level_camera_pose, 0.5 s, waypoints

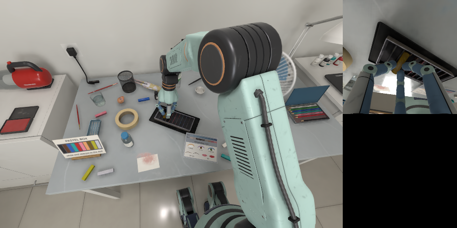R -23 603 409, -8 96 -27, 92 -3 -38, 14, tips 0 -17 146, 10 8 144, -11 8 144. Base. Head -10 56. Camera 635, 0 83 56, 100 0 0
R494651352492596473592497462014t500500500i500500500m500500500 B500500500 E500500

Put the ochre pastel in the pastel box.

R494651352492596473592497462030t500495500i510503502m491503502
